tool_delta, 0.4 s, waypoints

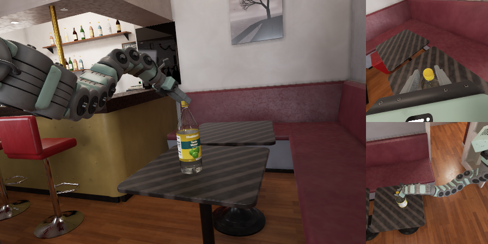R -7 112 1078, 60 65 46, 61 0 -79, 47. Base. Camera 1173, -2 19 98, 99 10 0

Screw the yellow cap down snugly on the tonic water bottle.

R502501501556501452500 B500500500
